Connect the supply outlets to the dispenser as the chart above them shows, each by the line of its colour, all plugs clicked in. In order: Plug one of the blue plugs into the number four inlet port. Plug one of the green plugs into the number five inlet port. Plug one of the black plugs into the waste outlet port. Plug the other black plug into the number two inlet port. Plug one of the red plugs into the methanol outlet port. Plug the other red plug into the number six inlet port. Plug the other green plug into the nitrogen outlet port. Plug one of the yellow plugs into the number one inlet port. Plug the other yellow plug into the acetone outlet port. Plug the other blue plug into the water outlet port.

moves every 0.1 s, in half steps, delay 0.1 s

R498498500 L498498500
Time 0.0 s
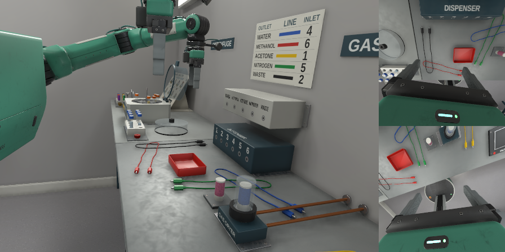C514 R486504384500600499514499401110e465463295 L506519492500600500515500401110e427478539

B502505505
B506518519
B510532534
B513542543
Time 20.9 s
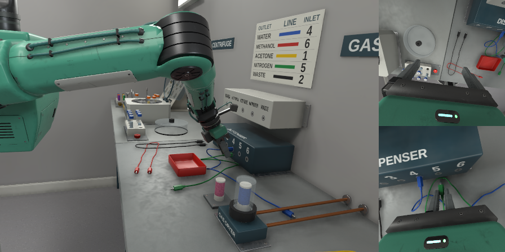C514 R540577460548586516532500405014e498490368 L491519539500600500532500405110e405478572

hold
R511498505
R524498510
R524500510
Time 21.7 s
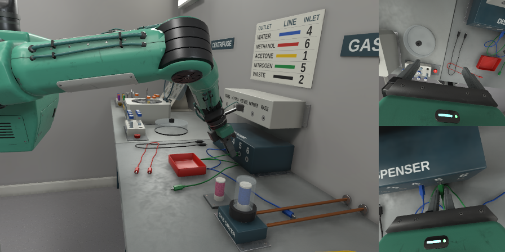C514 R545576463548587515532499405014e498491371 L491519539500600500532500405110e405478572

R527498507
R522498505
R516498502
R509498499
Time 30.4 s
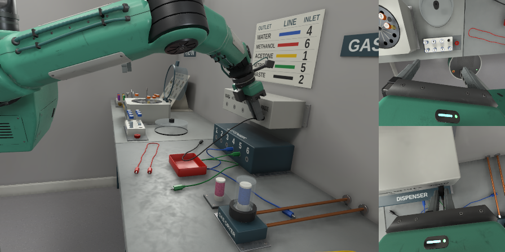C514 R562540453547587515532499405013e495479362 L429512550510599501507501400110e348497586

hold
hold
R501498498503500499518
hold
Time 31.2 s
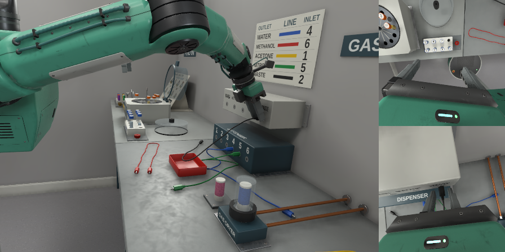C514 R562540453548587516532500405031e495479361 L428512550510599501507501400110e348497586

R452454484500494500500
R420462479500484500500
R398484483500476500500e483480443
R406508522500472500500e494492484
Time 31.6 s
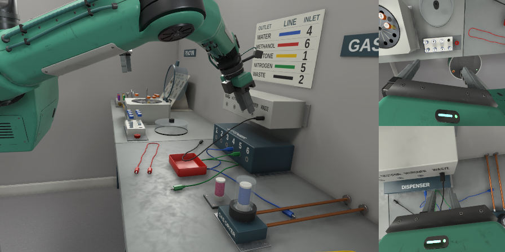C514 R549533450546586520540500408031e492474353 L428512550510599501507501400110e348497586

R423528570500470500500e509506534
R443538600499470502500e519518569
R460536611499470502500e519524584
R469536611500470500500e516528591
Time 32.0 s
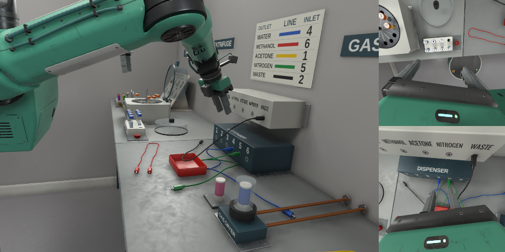C514 R534539466540587529560500420031e493474357 L428512550510599501507501400110e348496586

R469534611502472501500
R471532611502472501500
R471534609501470498500
R471536611503470499500
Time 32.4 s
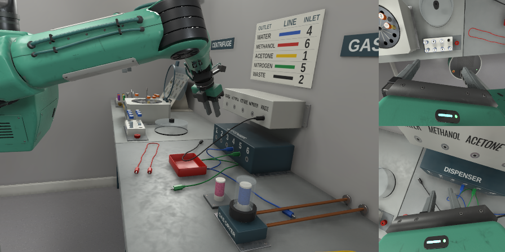C514 R527547491532587537576500435031e495481377 L428512550510599502507501400110e348497586

R472538608502472501500
R475548602500470500500
R477560592501472498500
R481574566503474499500
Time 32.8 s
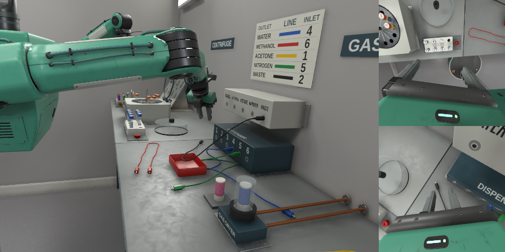C514 R521558516523587543589500454031e494492398 L428512550510599501507501400110e348496586

R488576538503478499500e491562542
R494564515503484499500e495548522
R497542501500492500500
R500522496500498500500
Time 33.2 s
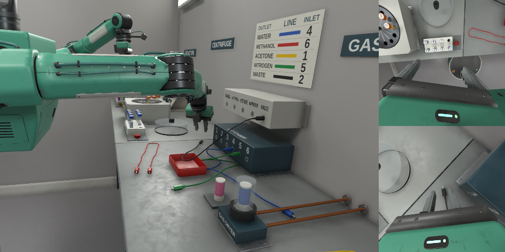C514 R519573524516587547595500467031e492505408 L428512550510599501507501400110e348496586

hold
hold
hold
R499528491
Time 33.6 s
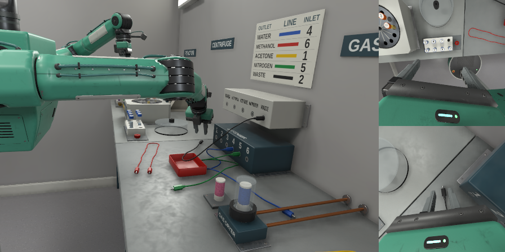C514 R519575524516587547595500468031e492507408 L428512550510599501507501400110e348496586

R501554487
R499548491
R500526496
R497516497
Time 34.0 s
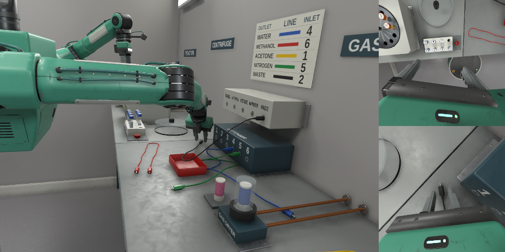C514 R519584522516587547595500468031e493511408 L428512550510599501507501400110e348496586

R499512497
hold
R499500497
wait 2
R499500497498500499468
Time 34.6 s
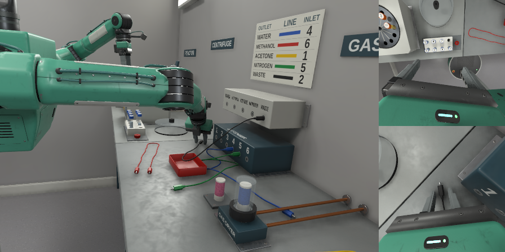C514 R519586522516587547595500468031e492513408 L428512550510599501507501400110e348496586

hold
hold
hold
R499488497502504501500
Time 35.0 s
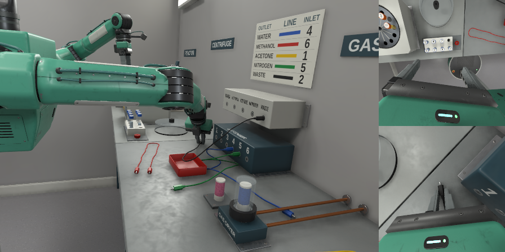C514 R519586522516587546595499468014e492513408 L428512550510599501507501400110e348496586

R497464497502510501500
R491444490501522498500
R480440481501536498500
R479452461500548500500
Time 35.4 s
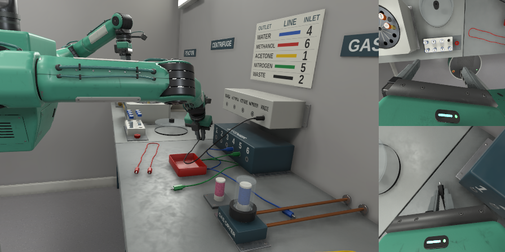C514 R519580521521587545591500459014e493507407 L429512550510599501507501400110e348496586

R489472433499556502500
R501486416499560502500
R509496411500560500500
R522504422500556500500
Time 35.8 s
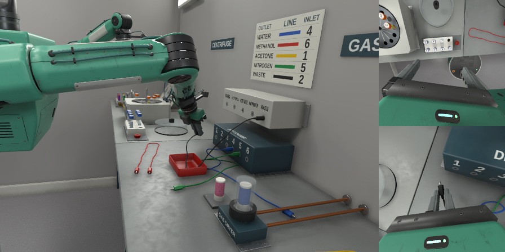C514 R516573509537587534568500426014e493494402 L428512550510599501507501400110e348496586

R538510446500550500500
R546512474500538500500
R541512495500522500500
R527508503500510500500
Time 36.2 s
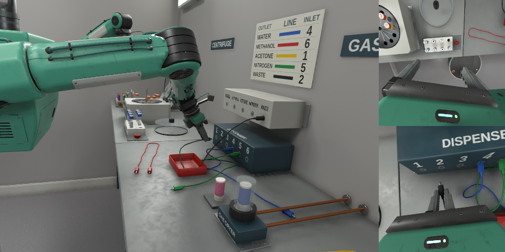C514 R524575497547586518536500407014e494492400 L428512550510599501507501400110e348496586

R511504500
hold
hold
hold
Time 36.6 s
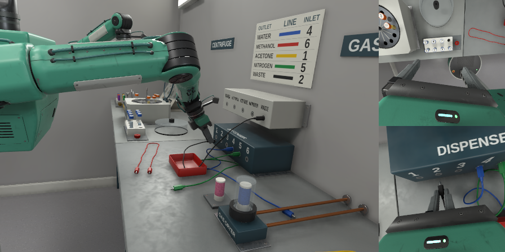C514 R528576497548586516532500405014e493494402 L428512550510599501507501400110e348496586

R512496503
R523496507
R523498507
R519498506
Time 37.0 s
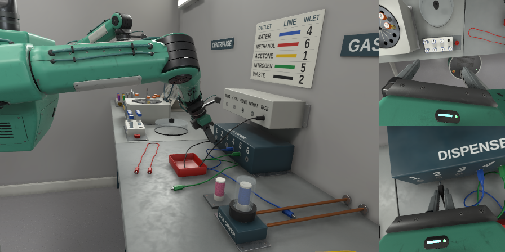C514 R531576498548586516532500405014e493495403 L428512550510599501507501400110e348496586

R517498505
R518498503
R524498506
R526498506
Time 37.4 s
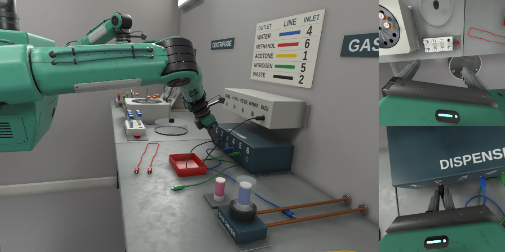C514 R534576500547587515532499405013e493497405 L428512550510599502507501400110e348496586

R520498504
R518498503
R509498499
R501498498
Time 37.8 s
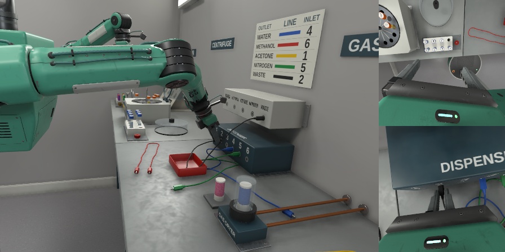C514 R535576500546587515532499405013e493498406 L428512549510599502507501400110e348496586

R499498497e498490506
Re498496506
hold
hold
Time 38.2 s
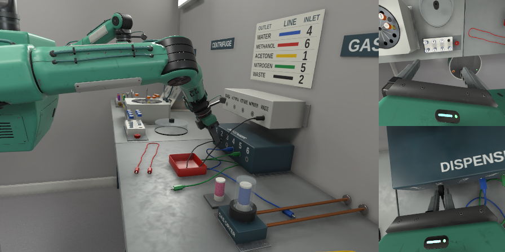C514 R535576500547587516532499405013e493496405 L428512550510599501507501400110e348496586

R501496498501500498518
hold
hold
R497498497
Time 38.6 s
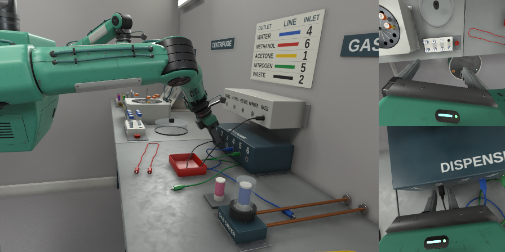C514 R535576500548586516532499405032e493496405 L428512550510599501507501400110e348497586

R495494496
R483476489500504500500
R467458480500510500500
R457460467500522500500
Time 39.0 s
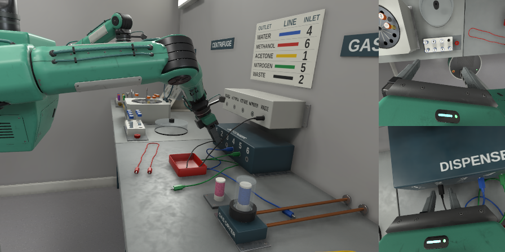C514 R534574499548586515531499405031e493494404 L428512550510599501507501400110e348497586

R451472456500538500500
R446484443500550500500
R439492433499558502500
R437498428499560502500
